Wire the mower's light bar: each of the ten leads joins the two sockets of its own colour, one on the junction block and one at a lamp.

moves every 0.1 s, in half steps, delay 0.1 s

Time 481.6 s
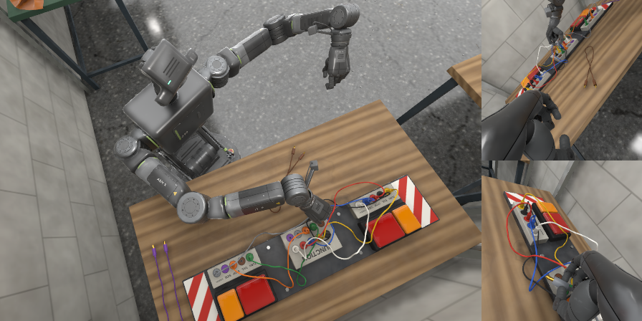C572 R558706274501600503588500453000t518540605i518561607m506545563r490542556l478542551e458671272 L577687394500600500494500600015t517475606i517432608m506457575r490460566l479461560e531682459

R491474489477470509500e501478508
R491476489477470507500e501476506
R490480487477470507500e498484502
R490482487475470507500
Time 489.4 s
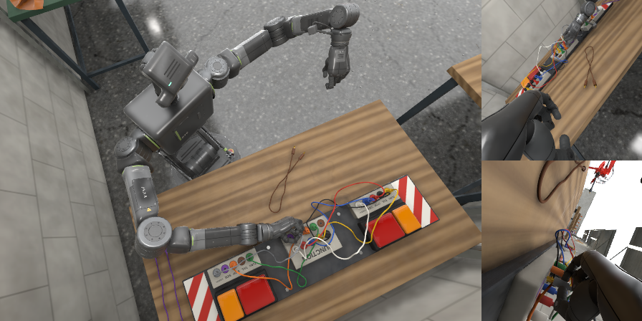C572 R548722248579532447555502583000t518540605i518562607m506545563r490542556l478542551e429667249 L577687394500600500494500600015t517475606i517432608m506457575r490460566l479461560e531683458

hold
hold
hold
R498508498
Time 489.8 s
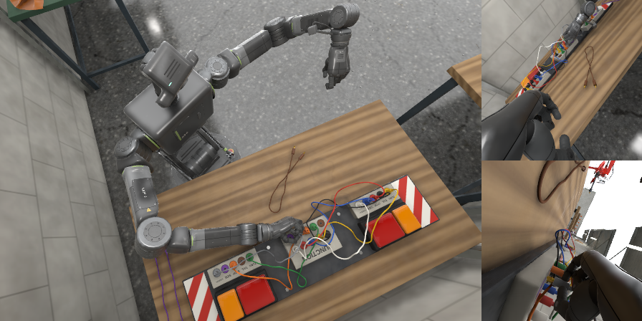C572 R548722248579532447555502583000t517540605i518562607m506545563r490542556l478542551e429667249 L577687394500600500494500600015t517475606i517432608m506457575r490460566l479461560e532684458

R500508498
R500508500
R498508502
R494508503
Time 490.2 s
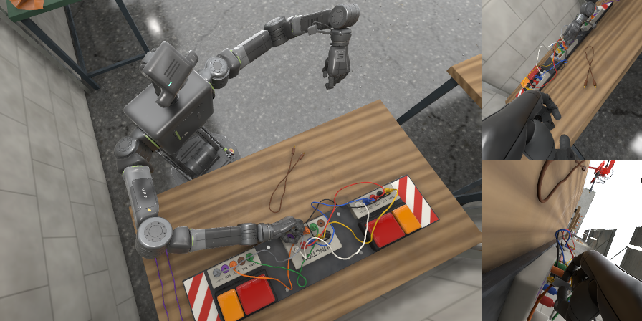C572 R549722248579532447555502583000t517540605i518562607m506545563r490542556l478542551e429668249 L577687394500600500494500600015t517475606i517432608m506457575r490460566l479461560e532684458

R492508503
R490508499
R492506497
R495508495
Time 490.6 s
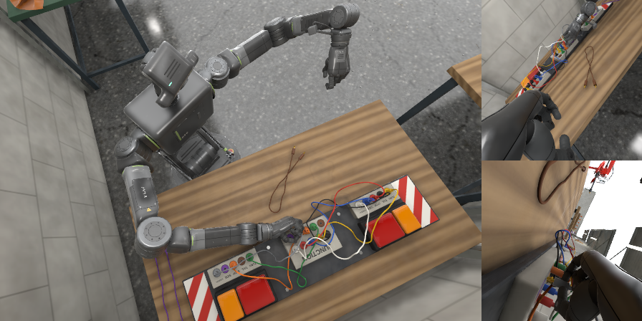C572 R548722248579532447555502583000t517540605i518562607m506545563r490542556l478542551e429667249 L577687394500600500494500600015t517475606i517432608m506457575r490460566l479461560e532684458

R499508494
R498508498
R496510499
hold
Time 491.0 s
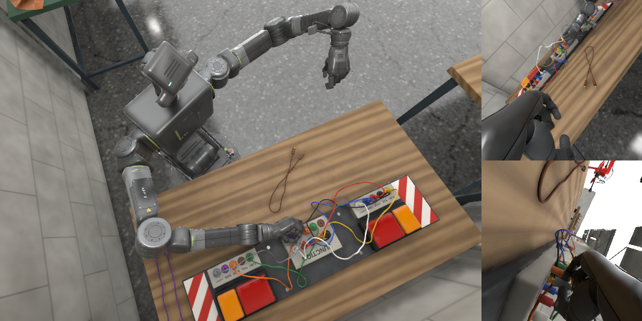C572 R548722248579532447555502583000t517540605i518562607m506545563r490542556l478542551e429668249 L577687394500600500494500600015t517475606i517432608m506457575r490460566l479461560e532684458

R496510499
hold
hold
R496504497
R496498499
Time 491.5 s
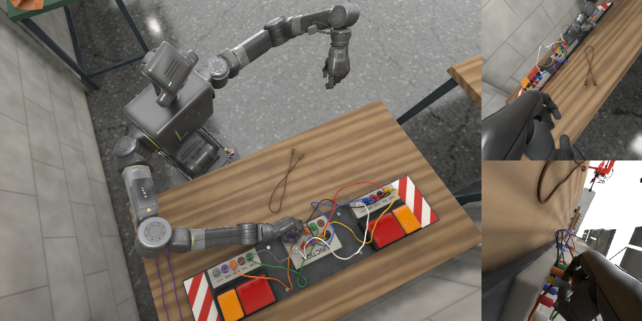C572 R548722248579532447555502583000t517540605i518562607m506545563r490542556l478542551e429667249 L577687394500600500494500600015t517475606i517432608m506457575r490460566l479461560e532684458

R496492499
R496486499t506524481r499501500
R498480500
R498478500
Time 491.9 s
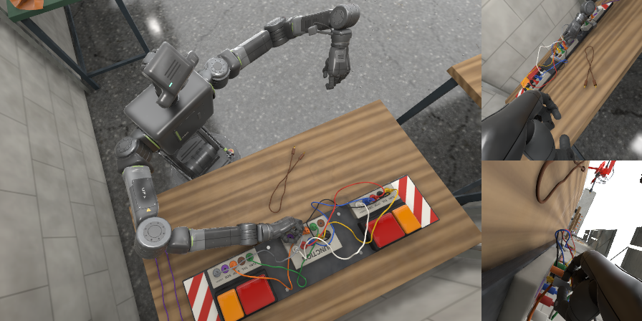C572 R548721248578533447555503583000t518540605i518561607m506545563r490543556l478542551e428666249 L577687394499600500494500600015t517475606i517432608m506457575r490460566l479461560e532684458

R498478502
R498480500
R498486500
hold
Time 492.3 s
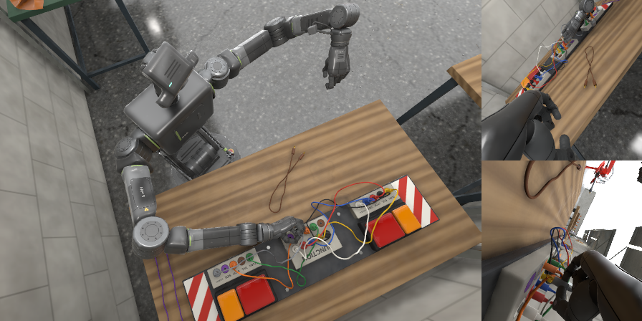C572 R548717248579532447555503583000t519540605i518561607m506545563r489543556l478542551e428664249 L577687394500600500494500600015t517475606i517432608m506457575r490460566l479461560e532684458

hold
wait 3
R496500501
hold
hold
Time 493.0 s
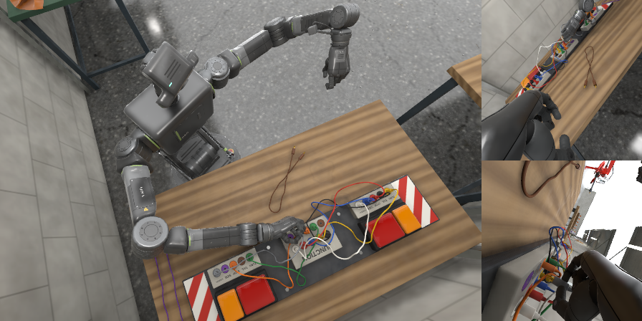C572 R548717248578532447555503583000t519540605i518561607m506545563r489543556l478542551e428664249 L577687394500600500494500600015t517475606i517432608m506457575r490460566l479461560e532684458

R498498500
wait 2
R495504505501500506500
R493510509502502512500
R492510513502502516500
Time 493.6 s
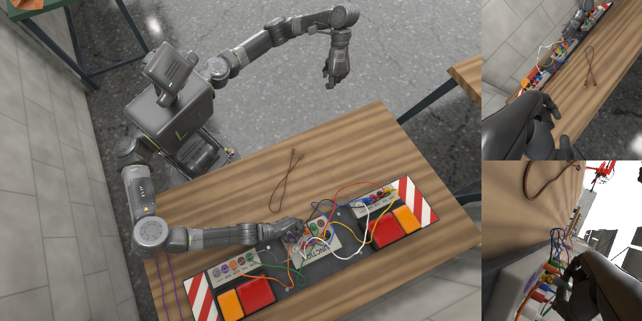C572 R548718249577536447555504583000t519540605i518561607m506545563r489543556l478542551e429662250 L577687394500600500494500600015t517475606i517432608m506457575r490460566l479461560e532684458

R492510511502500514500
R495510507503500510500
R496510499
R496504499
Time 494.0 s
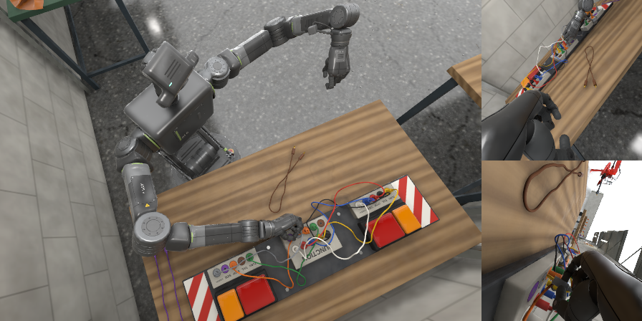C572 R547721251574542447555507583000t519540605i518561607m506545563r489543556l478542551e430660252 L577687394500600500494500600015t517475606i517432608m506457575r490460566l479461560e532684458

R496502499
R501496496
R505496491
R506498487
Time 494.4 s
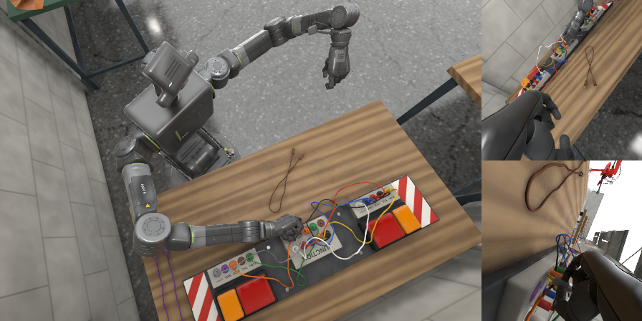C572 R547721250574542447555507583000t519540605i518561607m506545563r489543556l478542551e430661252 L577687394500600500494500600015t517475606i517432608m506457575r490460566l479461560e532684458

R504500486
R501498490
hold
R498496500
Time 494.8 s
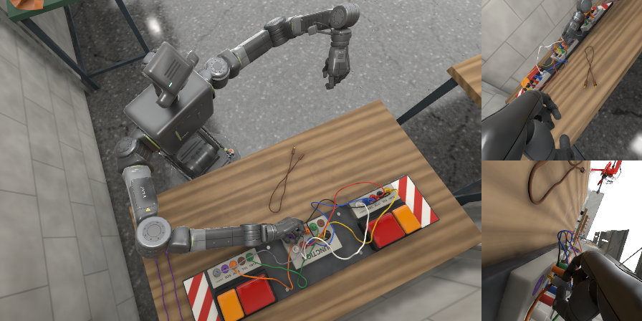C572 R549722248574543447555507583000t519540605i518561607m506545563r489543556l478542551e429666250 L577687394500600500494500600015t517475606i517432608m506457575r490460566l479461560e532684458

hold
hold
R498502500
R498504500
R498504502
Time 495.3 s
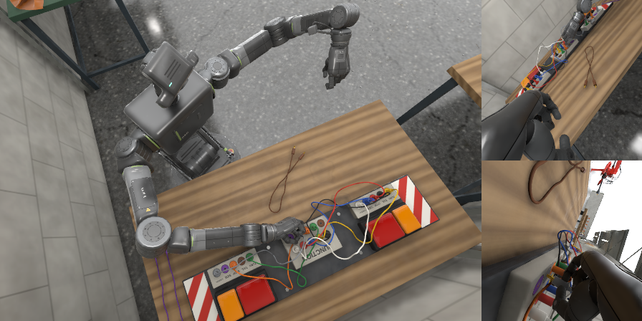C572 R549722248574542447555507583000t519540605i518561607m506545563r489543556l478542551e429666249 L577687394500600500494500600015t517475606i517432608m506457575r490460566l479461560e531684458

R496506501
R494506503499500494500
R491508505498498488500
R489508507496498485500e498504498
